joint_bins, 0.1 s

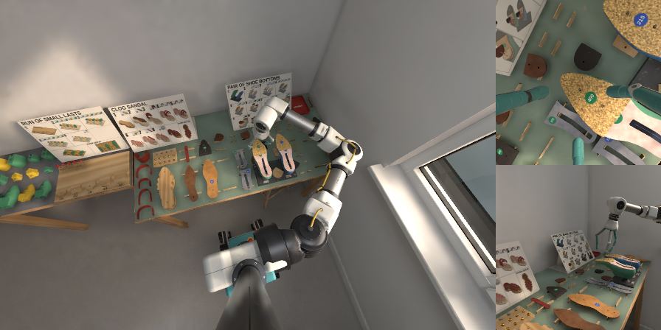R joints 75 55 -66 103 -108 93 46, 560 -233 982, 24 -1 -97, -97 2 -24, 83, tips 0 -48 199, 41 23 200, -42 23 200. Torso joints 378. Base. Camera 54 -27 1880, 39 -11 -91, -29 -96 0

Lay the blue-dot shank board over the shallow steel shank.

128 125 126 133 133 133 117 121 128 128 128 128 128 128 128 128 128 128 128 128 128
